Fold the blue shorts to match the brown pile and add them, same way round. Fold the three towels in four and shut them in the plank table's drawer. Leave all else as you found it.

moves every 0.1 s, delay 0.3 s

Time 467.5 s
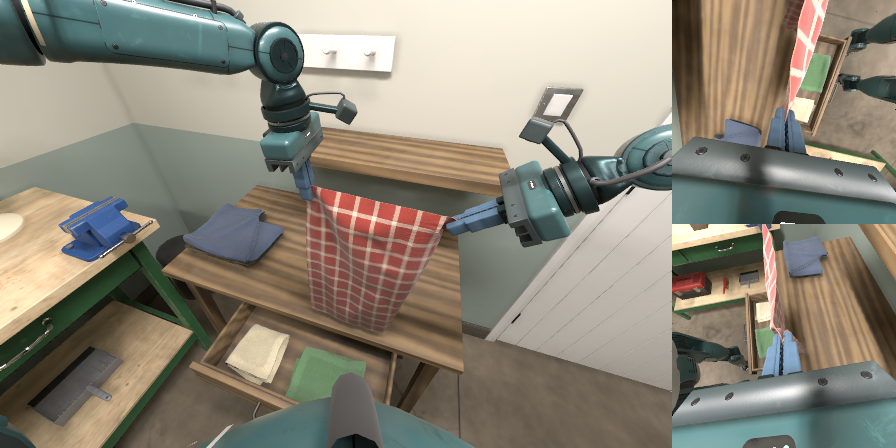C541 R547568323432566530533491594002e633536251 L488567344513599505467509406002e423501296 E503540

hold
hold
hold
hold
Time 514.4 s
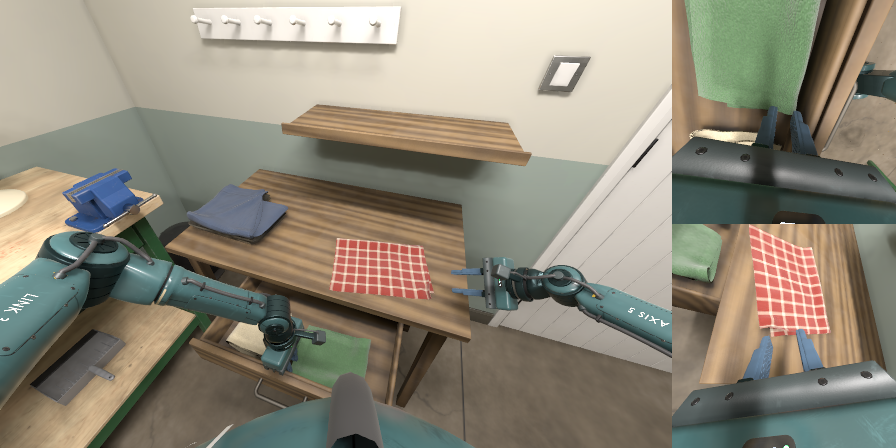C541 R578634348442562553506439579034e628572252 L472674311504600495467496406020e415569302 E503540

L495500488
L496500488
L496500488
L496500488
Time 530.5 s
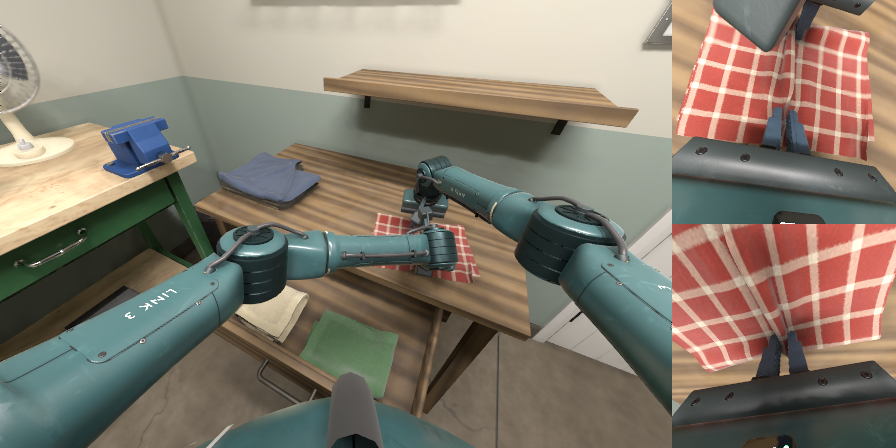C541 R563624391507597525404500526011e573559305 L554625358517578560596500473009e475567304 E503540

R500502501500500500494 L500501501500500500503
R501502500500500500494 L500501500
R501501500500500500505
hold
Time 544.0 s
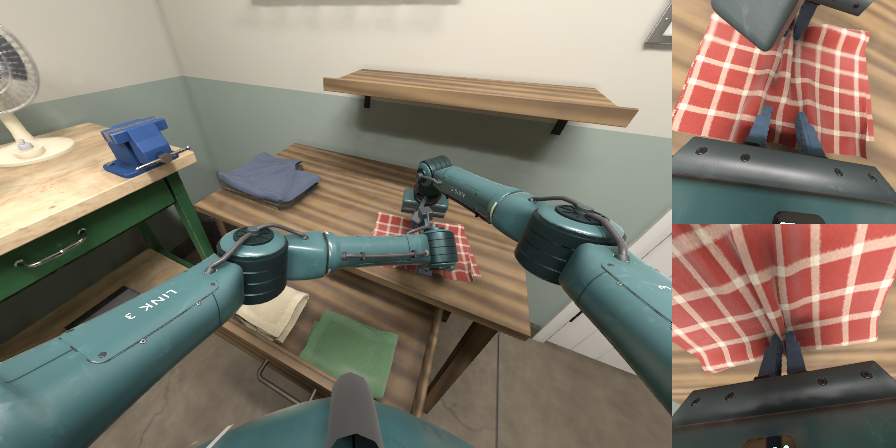C541 R563624391506597525404499526008e573559304 L554625358517578560596500472036e475567303 E503540

hold
L499502501
hold
L499503501500499500508
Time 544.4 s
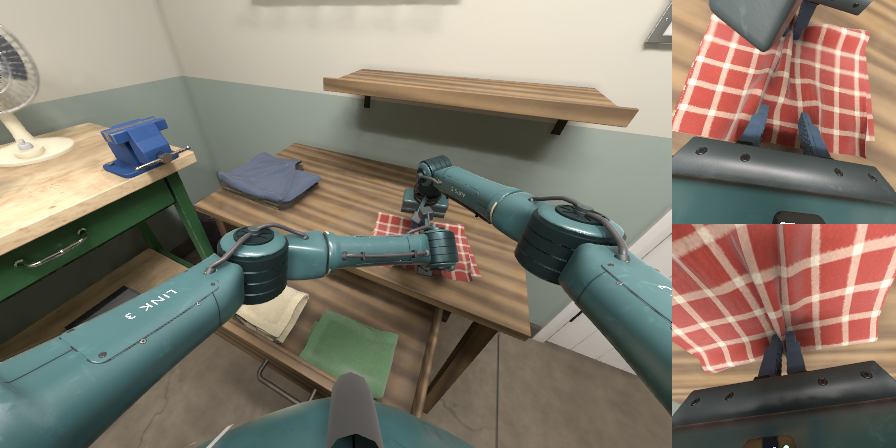C541 R563624391506597525404499526008e573559304 L554625358517578560596500472042e475567303 E503540

hold
L499502500
hold
hold
L500503501
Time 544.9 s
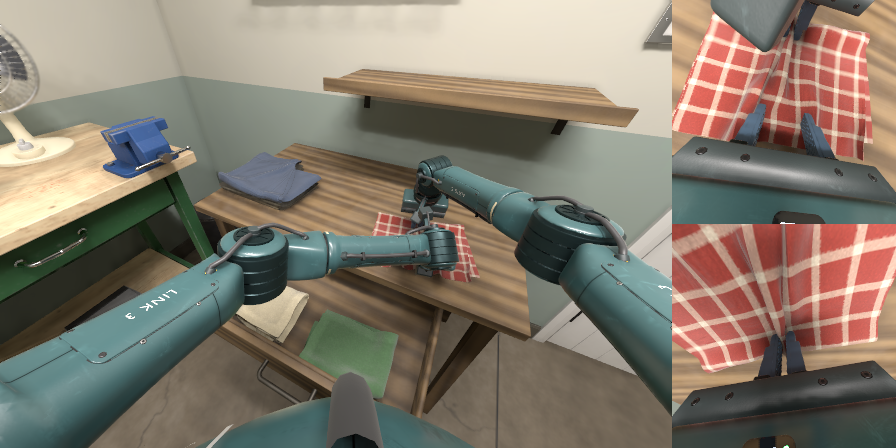C541 R563624391506597525404499526008e573559304 L554625358517578560596500473050e475567303 E503540

L500502501499500500503
L500502501499500500503
hold
L499503501500500500497
hold
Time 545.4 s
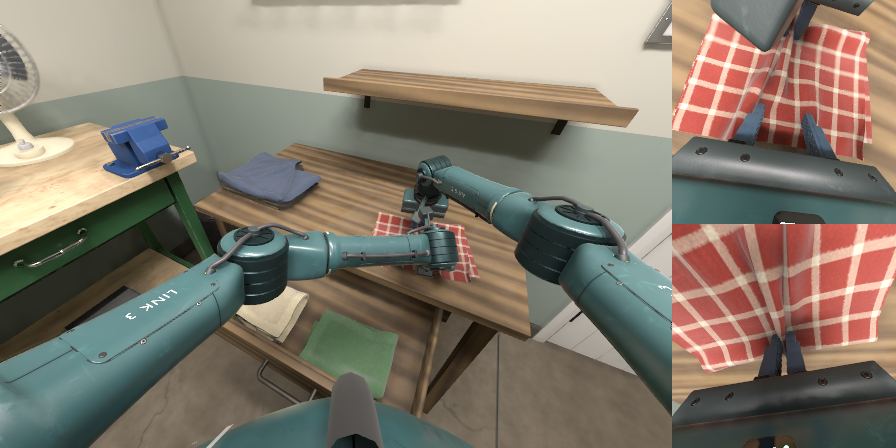C541 R563624391506597525404499526008e573559304 L554625358517578560596500473053e475567303 E503540

hold
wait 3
R500502500 L500501500499500500503
R500499499499500500500 L500499500
R500495499 L500496501
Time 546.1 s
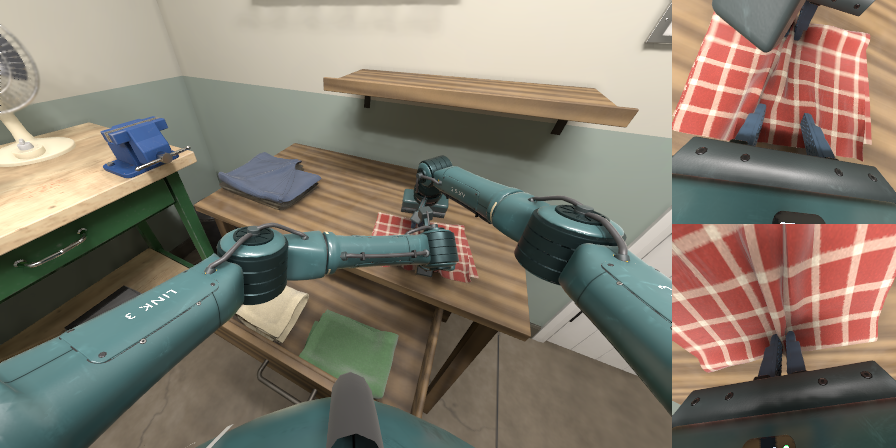C541 R563624391506597525404499526008e573559304 L554625358517578560596500473050e475567303 E503540

R500491499499500500500 L500494501
R500488499499500500500 L500494500
R499488499498501500500 L500494500500500500504
R499488499498501500500 L500494502
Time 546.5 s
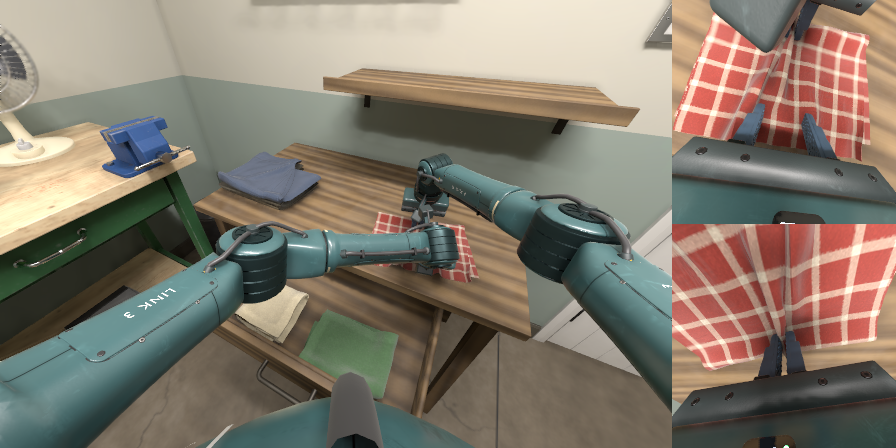C541 R563622390506597524404500526008e574558304 L554623358517579559596500473053e474566303 E503540

R499488499498500500500 L501494504
R500489498497500501500 L502495505
R499490498497500501500 L503496506500499500503
R499490498 L502497507
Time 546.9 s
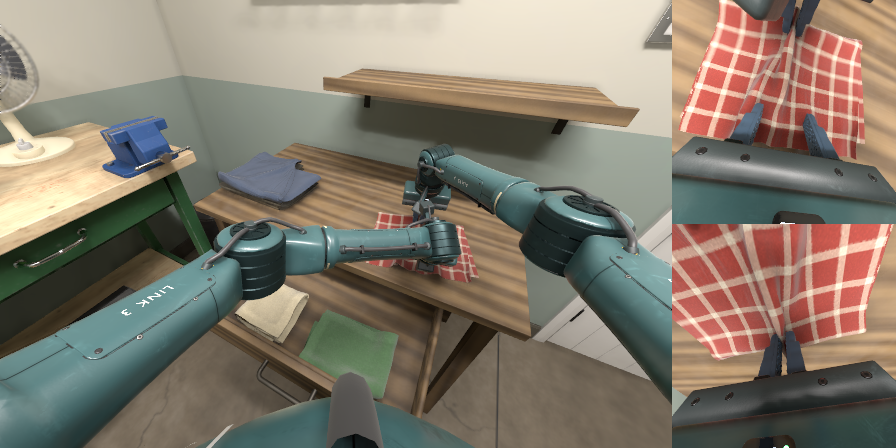C541 R562617390507597522404501527008e574555305 L554621358517579559596500473057e474565304 E503540

R499492499498500500500 L502498507499500500500
R500496499 L501499504
hold
R501500500
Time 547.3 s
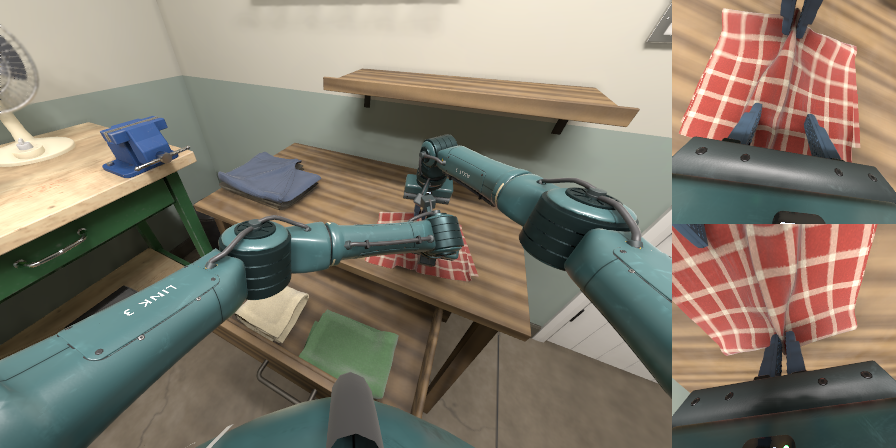C541 R562613389506598518404501527008e572553305 L555619361516579559596500473060e476564303 E503540

hold
hold
hold
hold
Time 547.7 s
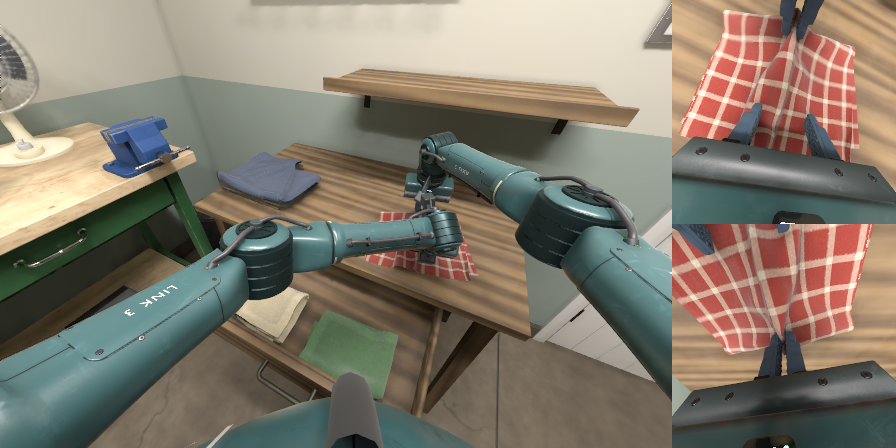C541 R562613389506598518404501527008e571553305 L555619361517579559596500473060e477564303 E503540

L497501501501500500496
L495502502501500500490
L494504502
L495505501
L497506501
L499506501500500500496
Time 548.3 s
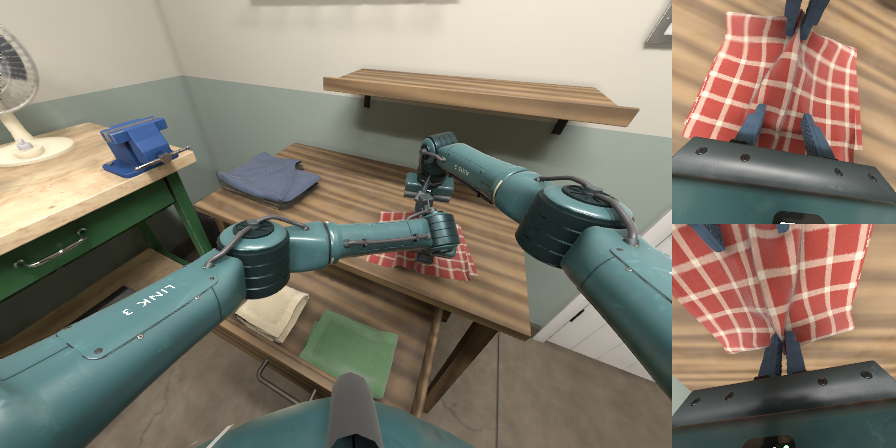C541 R562613389506598518404501527008e571553305 L553620362517579559596500473050e475565304 E503540

L500507500
L500506500
L500504500
hold
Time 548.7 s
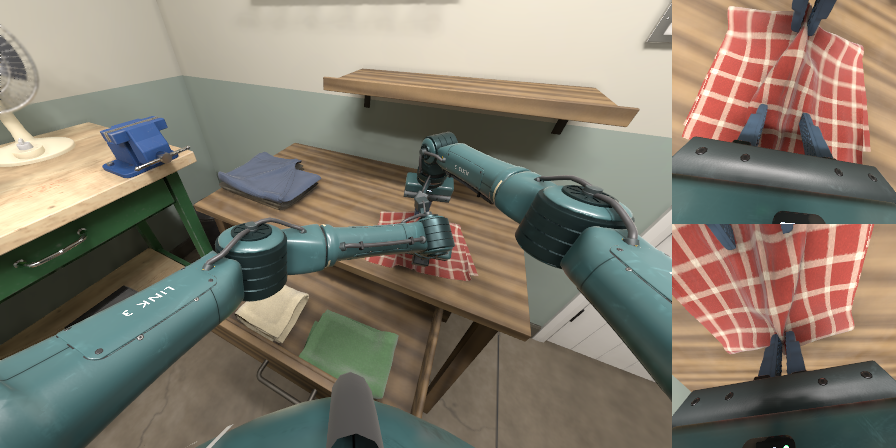C541 R562613389506598518404501527008e571553305 L552623362516579559596500473046e474566303 E503540

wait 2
L500501500
L500503500
L501504500
L500504500
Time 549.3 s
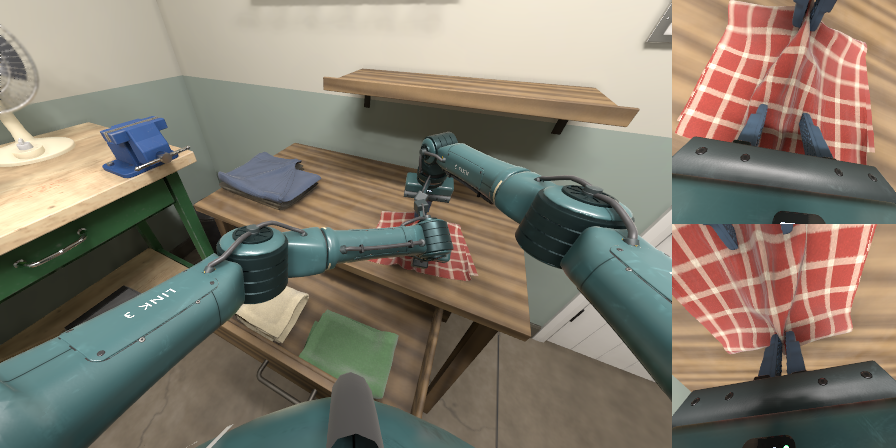C541 R562613389506598518404501527008e571553305 L552624362517579559596500473046e475567303 E503540

L500504500
L500506500
hold
L499505500
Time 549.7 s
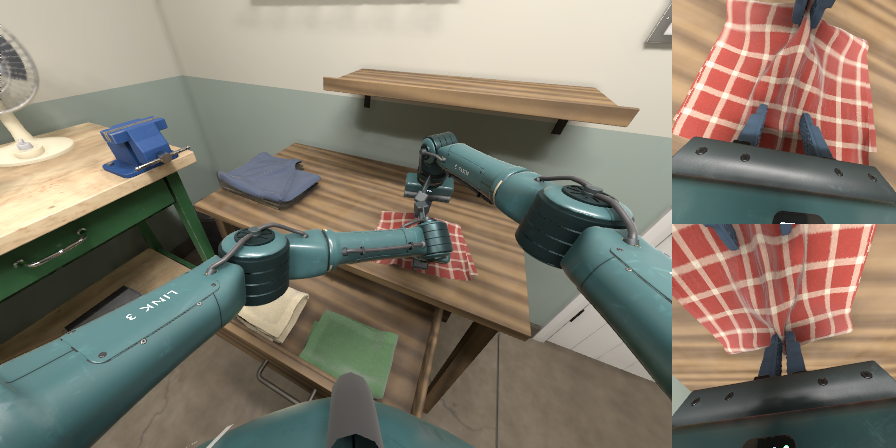C541 R562613389506598518404501527008e571553306 L553625362517579560596500473046e475567303 E503540

L499505500499500500490
L500505500499500500490
L500505500499500500490
L499504500499500500503
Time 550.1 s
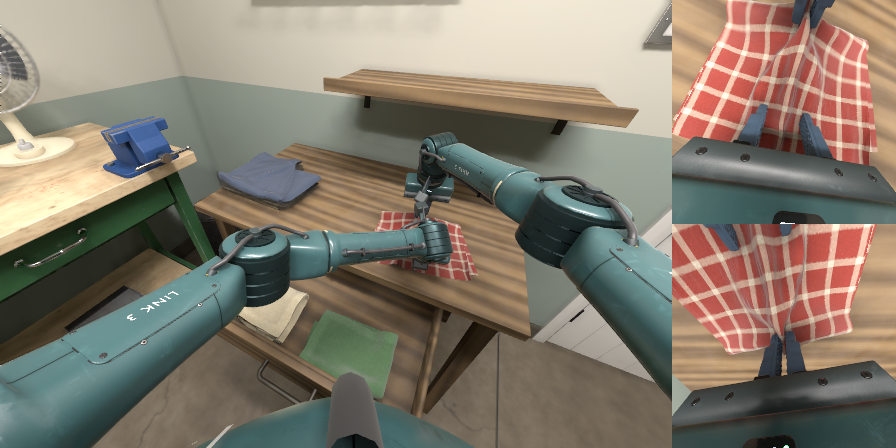C541 R562613389506598518404501527008e572553306 L553625362517578560596500473046e475567303 E503540

L499504500499499500497
hold
L499505500
hold
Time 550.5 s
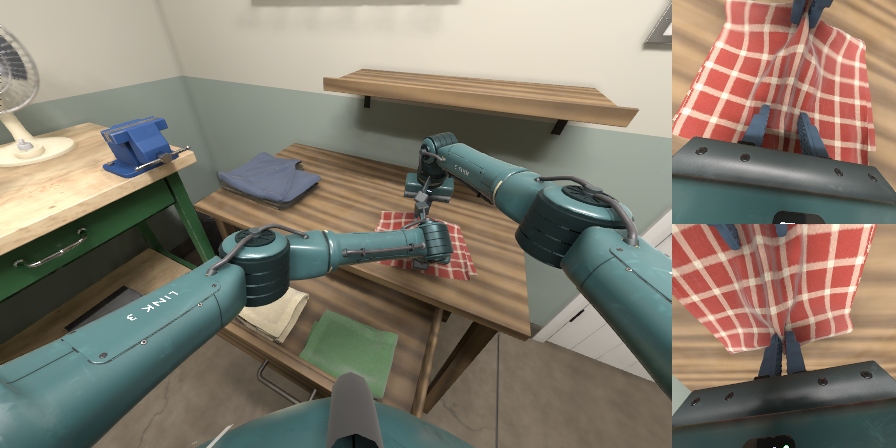C541 R562613389506598518404501527008e571553306 L553625362517578560596500473040e475567303 E503540

L499505500499500500493
hold
hold
L499504500
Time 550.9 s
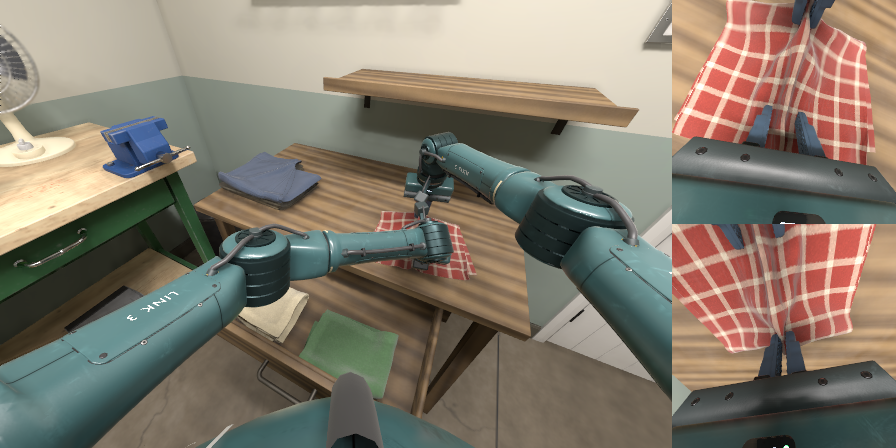C541 R562613389506598518404501527008e572553306 L553625362516578560596500473029e475567303 E503540

L499504500499500500494
L499505500
hold
hold
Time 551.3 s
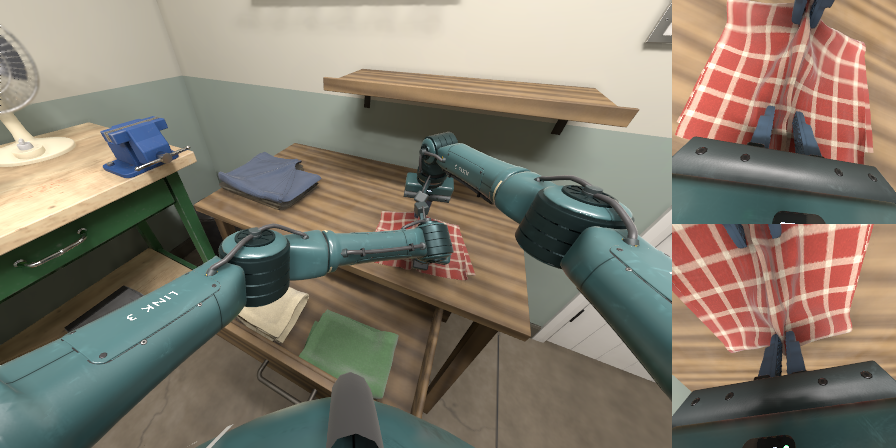C541 R562613389506598518404501527008e571553306 L553625362517578560596500473021e475567303 E503540

L499504500499500500494
hold
L500505500
hold
L500504500499500501494
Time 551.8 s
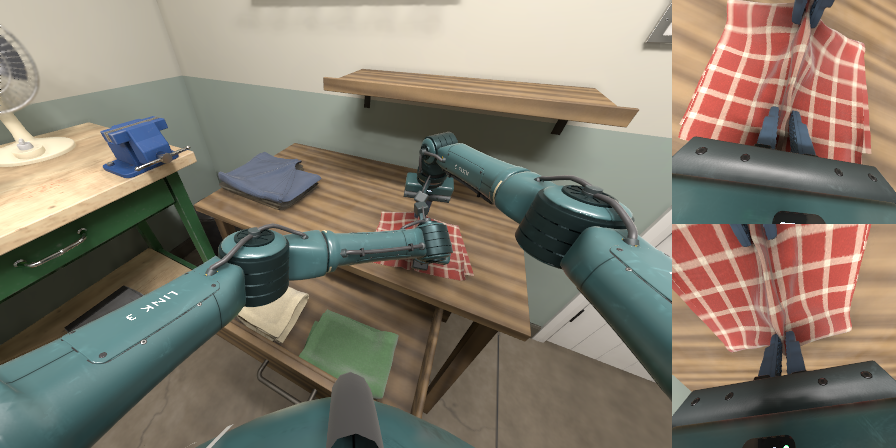C541 R562613389506598518404501527008e572553306 L553625362517578560596500473015e475568303 E503540

hold
L500505500
hold
L500504500499500500497
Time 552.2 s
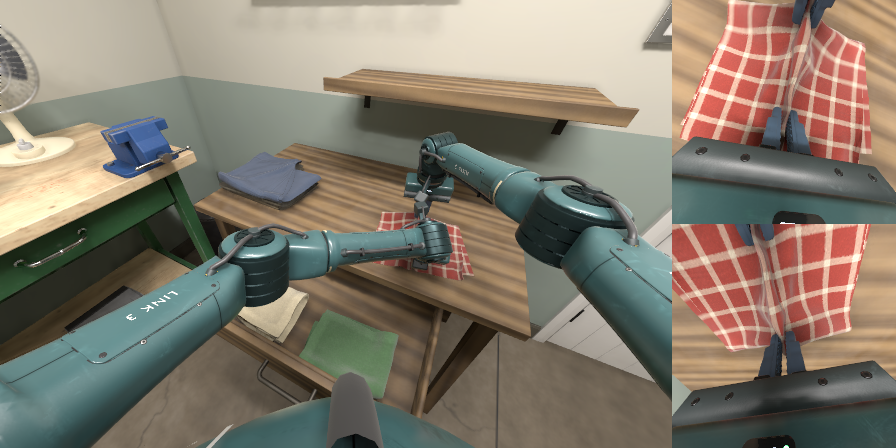C541 R562613389506598518404501527008e572553306 L553625362516578560596501473010e475567303 E503540

hold
L500504500499500500503
hold
L500505500499499500495
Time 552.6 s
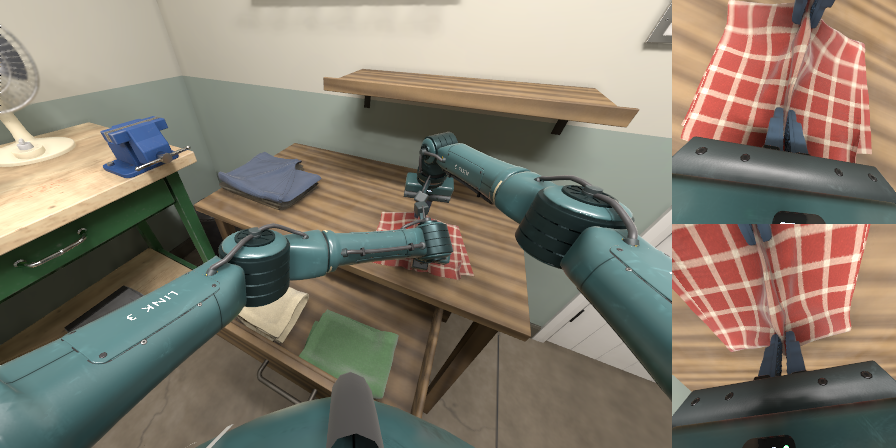C541 R562613389506598518404501527008e572553306 L553625362517578560596501473005e475567303 E503540

hold
L500504499500500500500
hold
L500505500
R500500500
hold
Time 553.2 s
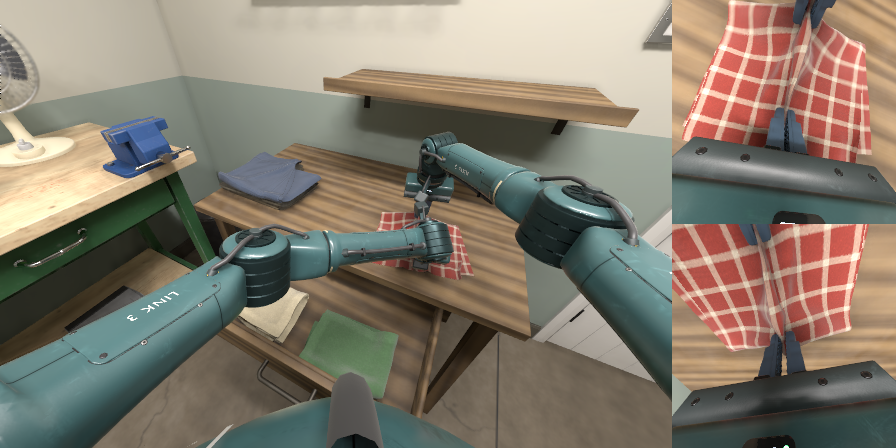C541 R562613389506598518404501527008e571553306 L553625362516578560596501473003e475568303 E503540

hold
L500499499
R500499500 L500494498
R500497500499501501500 L500487497499501500500
R499495499 L500483496
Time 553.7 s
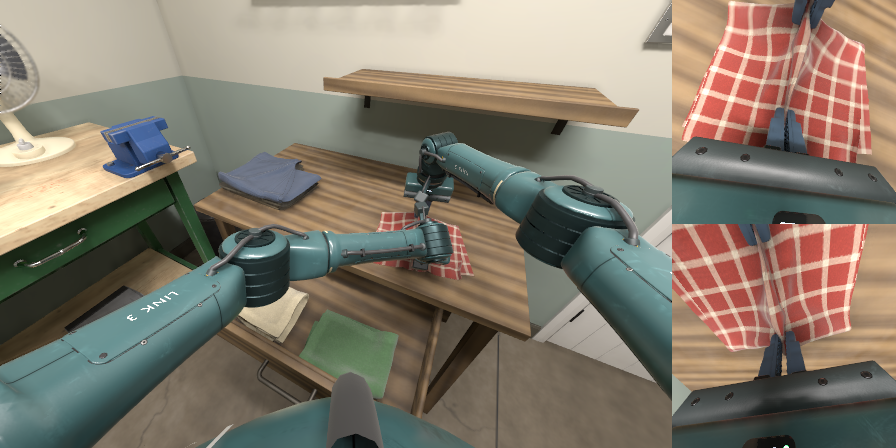C541 R562613389506598518404501527008e572553306 L553625362516578560596501473003e475567303 E503540

R498495499499501501500 L499482497
R500494498499501500500 L499480497500501500500
R499492498498501500500 L498479496
R499490498 L498478496
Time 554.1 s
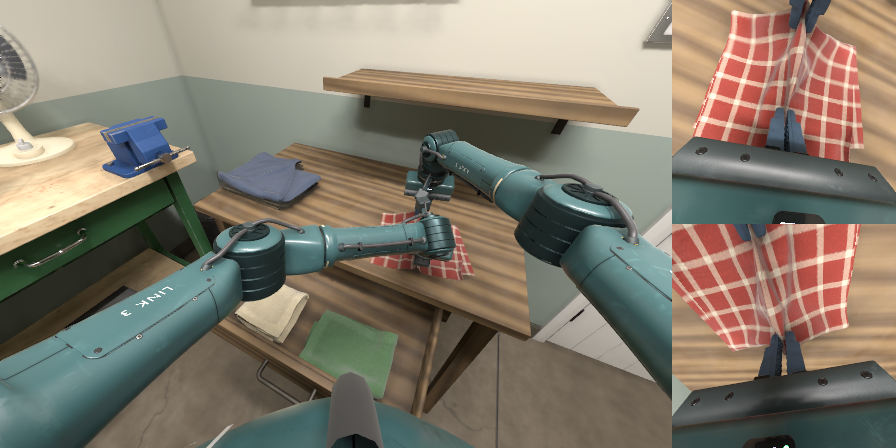C541 R562611388505598517404500528008e571552306 L553619361517579559596500472003e473565304 E503540

R498489497498501501500 L498477496500501500500
R499488497 L498478495e493487505
R499487497498502501500 L498477495500502500500e492487505
R498485497498502501500 L497477495500502500500e492487505
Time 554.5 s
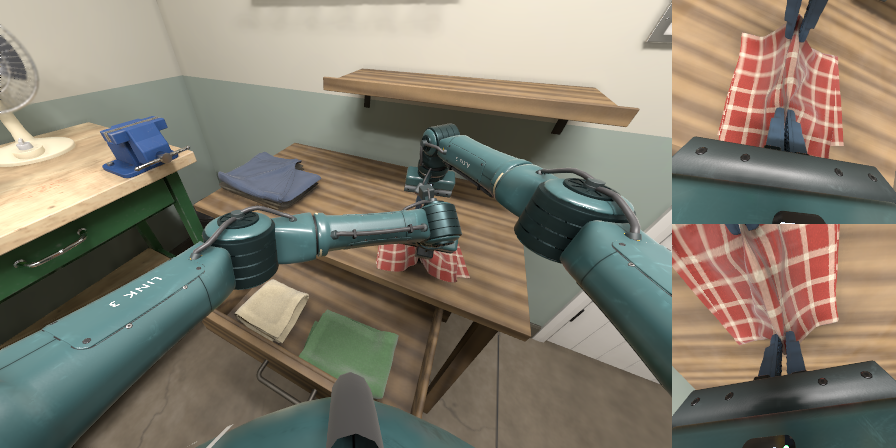C541 R561608388505599515404500529008e571550306 L552610359518579559596500471003e470561306 E503540

R497483496498502501500 L496478496499502500500
R498481495498502500500 L496479496499502501500
R498479495498502500500 L496479496499503501500
R498479495498502501500 L495480496499502500500
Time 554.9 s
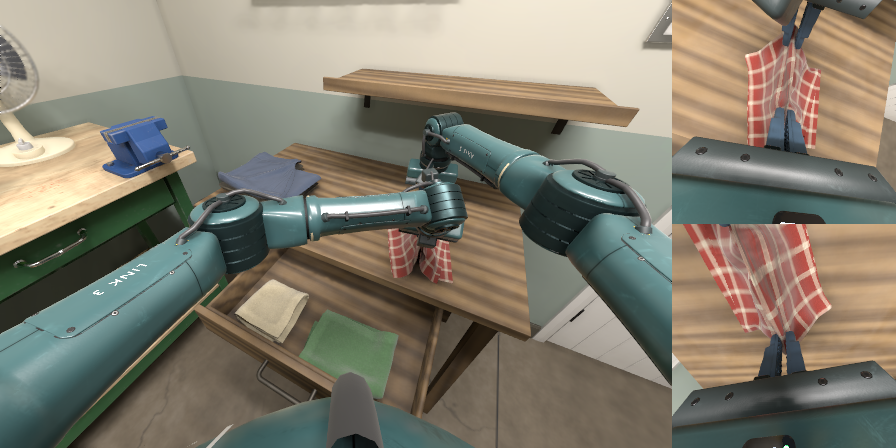C541 R560602386503599512405499531003e571547306 L551600357520579559595499469003e467556309 E503540

R498479495498502501500 L495481496499502500500
R498480494498502501500 L495483496499502500500
R497481495 L495485497
R498484496499501500500 L496487498499501501500
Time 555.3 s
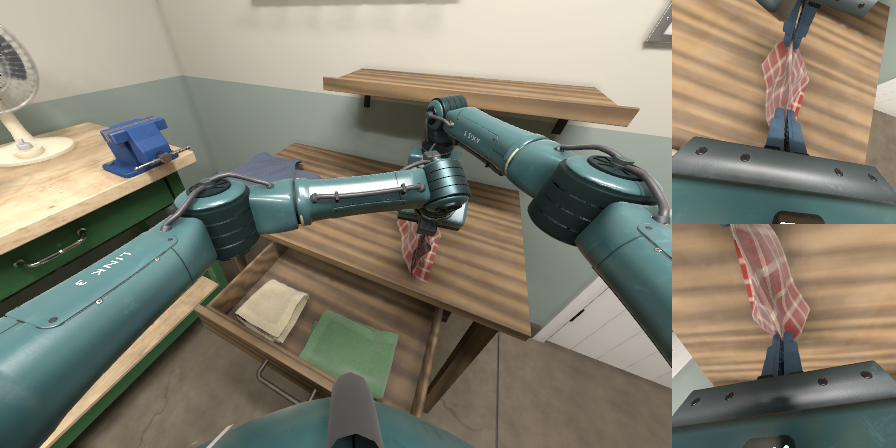C541 R560593384503600509406500534003e572542306 L549591355521580557594499466003e464552310 E503540

R499491498 L498493498499501501500
hold
hold
R500500500
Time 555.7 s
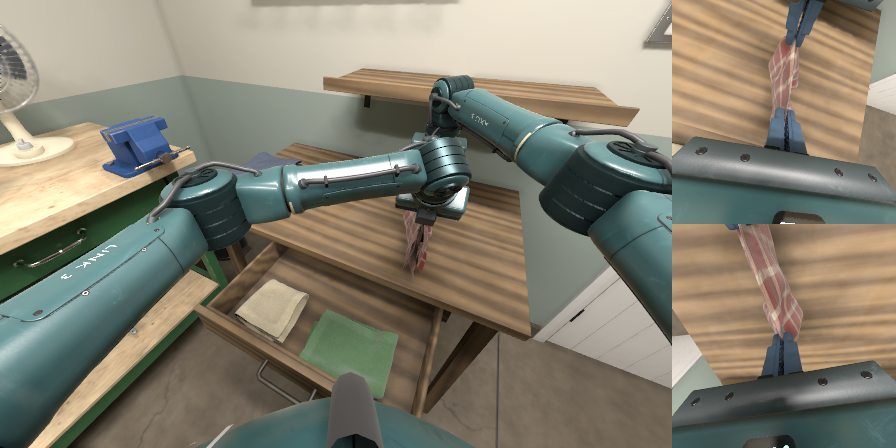C541 R559585382502600507407500536003e573539306 L547585354522581555593500464003e462549311 E503540

hold
hold
hold
hold
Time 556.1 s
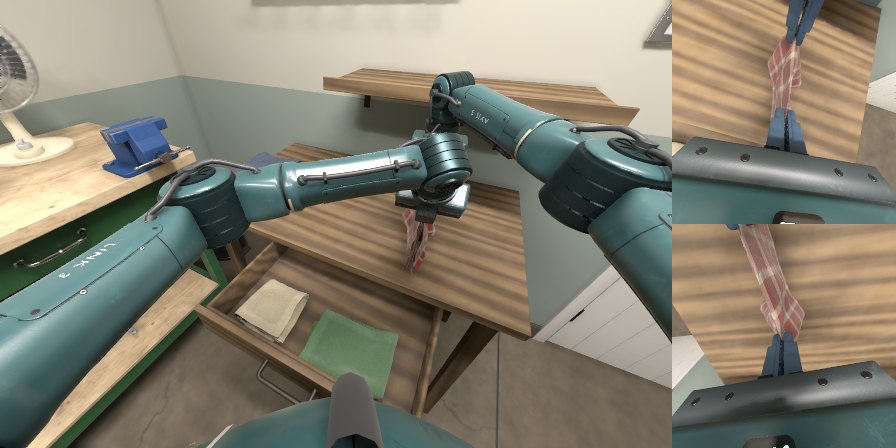C541 R559585382502600507407500536003e572539306 L547585354522581555593500464003e462549311 E503540

hold
hold
hold
hold
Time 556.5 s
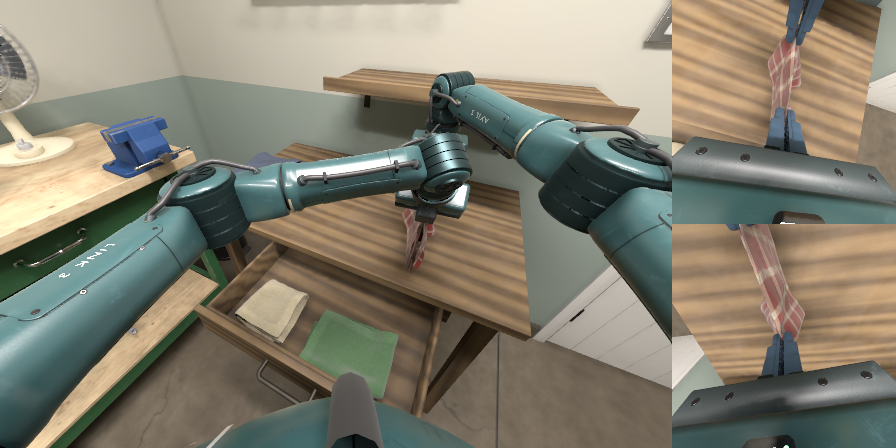C541 R559585382502600507407500536003e572539306 L547585354522581555593500464003e462549311 E503540

hold
hold
hold
hold
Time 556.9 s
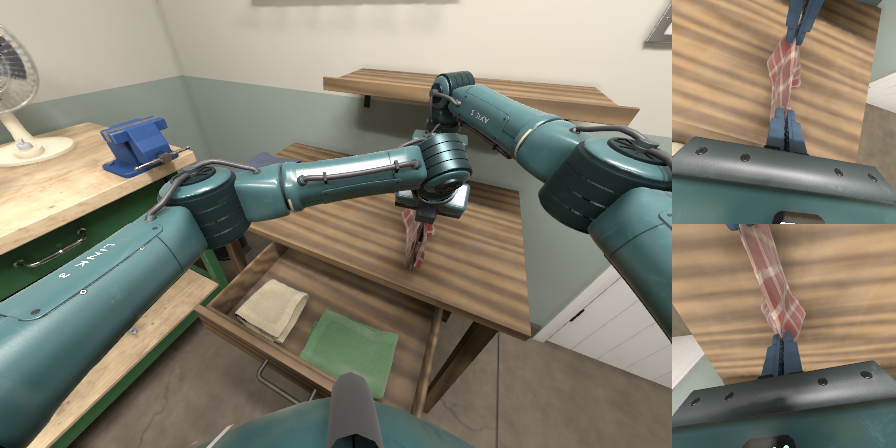C541 R559585382502600507407500536003e572539306 L547585354522581555593500464003e462549311 E503540

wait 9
R500500497500503500500 L497499499500503500500
R499500493500507501500 L493499497500506500500
R499500491499508501500 L491499495500508500500
R499500491499508501500 L491499495500509500500
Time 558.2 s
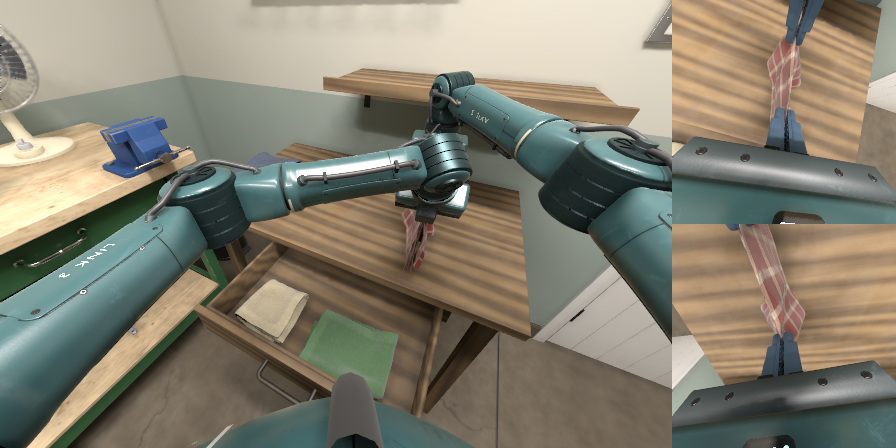C541 R559585382503600507407500537003e573539305 L547585354523581555593500462003e461549311 E503540

R499499491499509500500 L490500495499509501500e481499502
R498499490499510500500 L489500495499510501500e480499502
R498500489499511501500 L489499494499511501500e481499502
R498501488499511501500 L488499494500511501500
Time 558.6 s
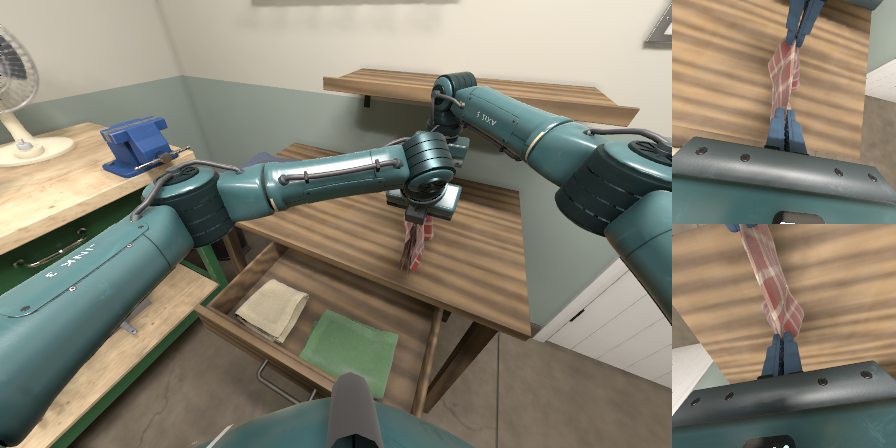C541 R558585378502600505412499547003e579539304 L543585352528581552588500453003e454550312 E503540

R498499487499512501500 L488498495500511500500
R496499486499512501500 L488499494499512500500
R496500486499512501500 L488500494499513501500
R496500486499513501500 L487500494499513501500
